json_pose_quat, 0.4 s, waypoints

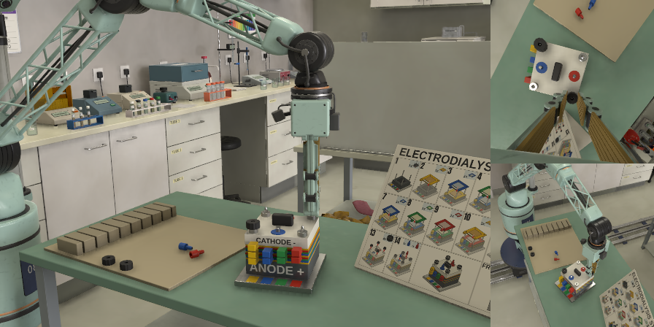R 952 -198 997, 0 0 -100, 2 100 0, 27. Base. Camera 1005 -1465 1397, -15 96 -23, 99 15 -3
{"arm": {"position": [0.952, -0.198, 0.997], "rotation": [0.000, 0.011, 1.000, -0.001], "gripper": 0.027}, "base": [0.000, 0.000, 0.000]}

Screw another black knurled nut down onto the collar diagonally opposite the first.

{"arm": {"rotation": [0.000, -0.054, 0.999, -0.001], "gripper": 0.042}}
